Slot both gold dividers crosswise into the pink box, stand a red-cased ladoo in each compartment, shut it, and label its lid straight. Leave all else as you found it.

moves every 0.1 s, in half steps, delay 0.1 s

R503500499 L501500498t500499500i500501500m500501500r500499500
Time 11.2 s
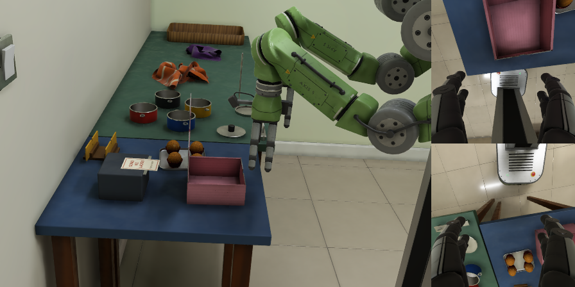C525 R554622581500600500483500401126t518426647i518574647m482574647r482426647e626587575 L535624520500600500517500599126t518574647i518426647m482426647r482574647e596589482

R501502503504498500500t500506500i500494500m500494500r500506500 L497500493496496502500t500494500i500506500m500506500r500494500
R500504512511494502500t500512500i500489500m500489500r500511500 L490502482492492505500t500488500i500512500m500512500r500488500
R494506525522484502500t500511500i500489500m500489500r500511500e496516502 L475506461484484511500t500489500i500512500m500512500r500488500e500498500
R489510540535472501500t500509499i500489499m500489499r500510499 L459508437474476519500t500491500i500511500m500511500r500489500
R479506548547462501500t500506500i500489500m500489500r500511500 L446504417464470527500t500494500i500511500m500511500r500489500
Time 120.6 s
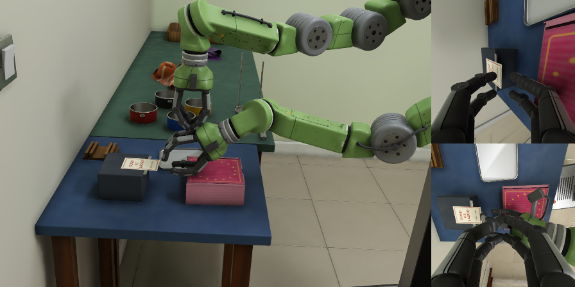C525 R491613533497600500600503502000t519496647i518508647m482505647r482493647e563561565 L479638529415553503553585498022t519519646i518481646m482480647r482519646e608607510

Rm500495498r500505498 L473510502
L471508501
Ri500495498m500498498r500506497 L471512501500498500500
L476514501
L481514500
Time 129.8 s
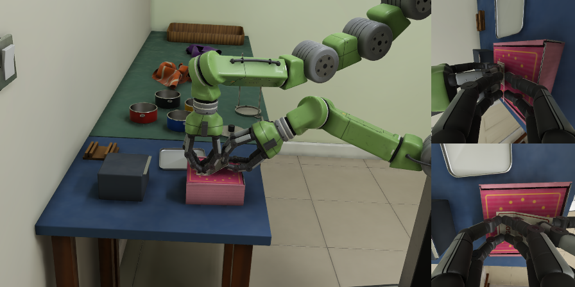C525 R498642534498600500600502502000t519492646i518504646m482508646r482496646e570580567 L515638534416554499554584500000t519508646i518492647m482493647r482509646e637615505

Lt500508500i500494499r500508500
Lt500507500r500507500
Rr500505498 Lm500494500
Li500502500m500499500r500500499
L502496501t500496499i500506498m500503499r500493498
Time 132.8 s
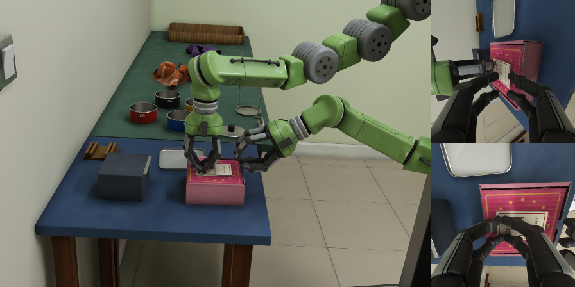C525 R498642534498600500600502502000t519492646i518504646m482508646r482496646e570580567 L524637533416554499554584500014t519515647i518485647m482485647r482515647e645616502

R527484510 L543490458
R530490512m500495498 L550488451
R529504511 L547490451
R519512507500500500500 L535494463
R508512503 L521496478
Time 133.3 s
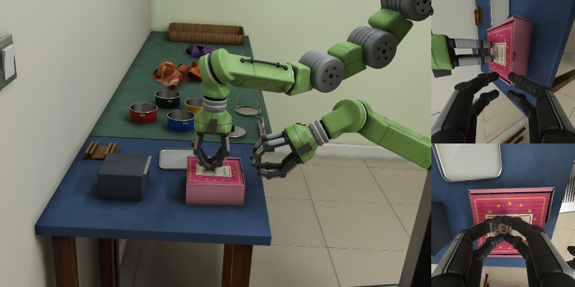C525 R504641536497600500600503502000t519492646i518504646m482508647r482495646e575586569 L534635523416554499554584500014t519515647i518485647m482485647r482515647e657616497

L509498489
hold
R502498501
R504492500
R514486492m500496498
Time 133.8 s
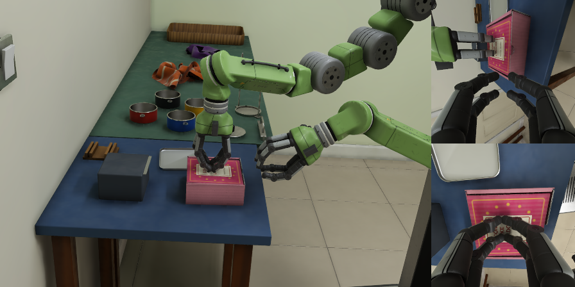C525 R505642536497600500600503502000t519492646i518504646m482508646r482495646e576587569 L536634520416554499554584500014t519515647i518485647m482485647r482515647e661615496

R526486485r500505498
R528498485
R524510489
R513514494
R506510499
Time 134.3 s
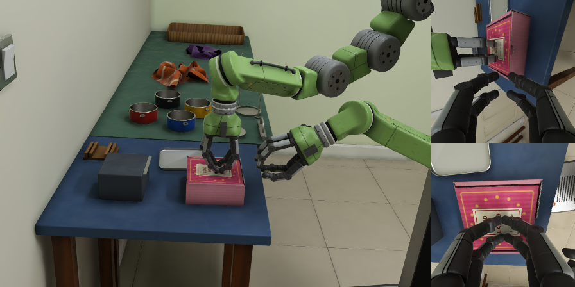C525 R510642532497600500600503502000t519492646i518504646m482508646r482495646e579590568 L537634520416554499554584500014t519515647i518485647m482485647r482515647e661615496

R502504501
Rr500504498
R502498501
R503492502
R515486507
R526486511r500505498
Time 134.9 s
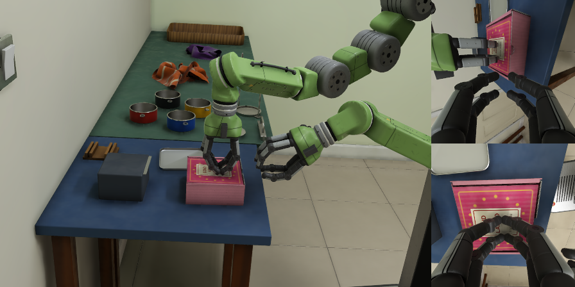C525 R510642533497600500600503502000t519492646i518504646m482508646r482496646e579590568 L536634520416554499554584500014t519515647i518485647m482485647r482515647e661615496

R529498511
R522510509
R513514506m500495498r500506498
R503510502
R500504500
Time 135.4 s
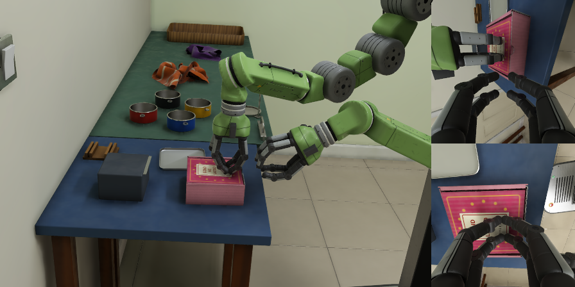C525 R515643534497600500600503502000t519492646i518504646m482508646r482496646e584594570 L536634520416554499554584500014t519515647i518485647m482485647r482515647e661615496

Rr500505498
Rr500504498
hold
Rr500505498
hold
Rt500503499r500504498 Lt500502499i500498500m500498500r500502500
R502496501t500495500i500504500m500503500r500495500 Lt500507499i500492500m500492500r500508500
R502488501t500481502i500521502m500518502r500478502 Lt500513500i500487500m500487500r500513500
R501468503t500474501i500532501m500528501r500468501 Lt500516500i500483500m500483500r500517500
R501450510t500476500i500529500m500526500r500471500 Lt500516500i500483500m500483500r500517500
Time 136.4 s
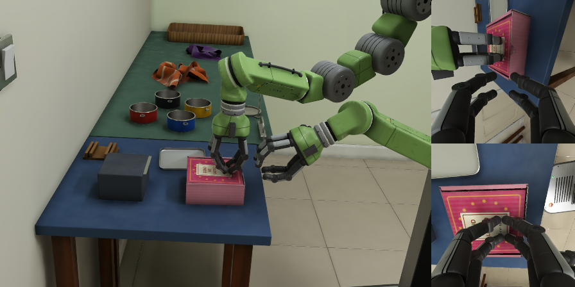C525 R515642534497600500600503502007t519486647i518509646m482512646r482491646e584593570 L536634520416554499554584500027t519522646i518479647m482479647r482521647e661615496

R501434532
R501430555
R497430569
R497436569
R499452554500500500500e501466524 Lm500499500e497498501
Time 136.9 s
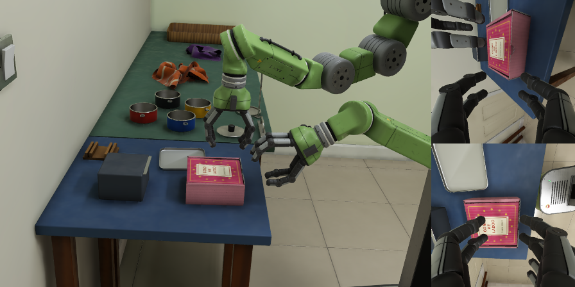C525 R515626544497600500600503502059t519462647i518537646m482538647r482462647e583588574 L536634520416554499554584500059t519538646i518463647m482463647r482537647e661615496

R502470534e502472515
R502484515e500482507 Le497502501
hold
hold
hold
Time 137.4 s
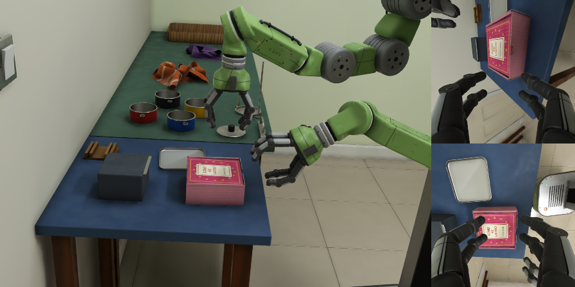C525 R514619552497600500600503503060t519462647i518538646m482538647r482462646e584583578 L536634520416554499554584500059t519538646i518463647m482462647r482538647e661615496

hold
hold
hold
R502500501 L503500502
hold
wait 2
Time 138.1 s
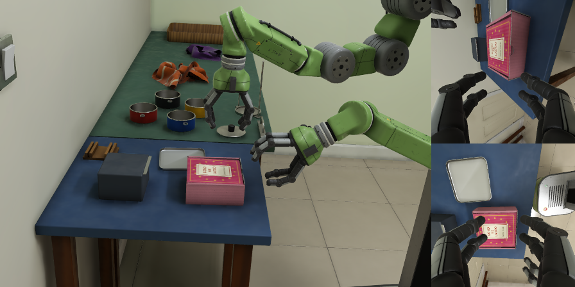C525 R514619552497600500600503503060t519462647i518538646m482538647r482462646e584583578 L537634520416554499554584500059t519538646i518462647m482462647r482538647e661615496

R502498501
L503498499
hold
hold
hold
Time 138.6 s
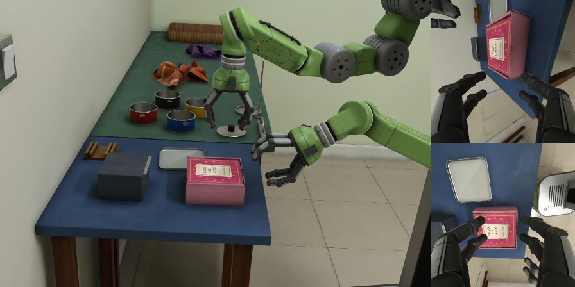C525 R514619552497600500600503502060t519462647i518538646m482538647r482462646e584583578 L537634520416554499554584500059t519538646i518463647m482462647r482538647e661615495

hold
hold
hold
hold
hold
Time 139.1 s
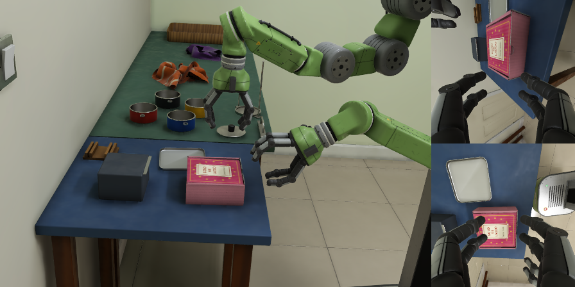C525 R514619552497600500600503502060t519462647i518538646m482538647r482462646e584583578 L537634520416554499554584500059t519538646i518463647m482462647r482538647e661615495

done
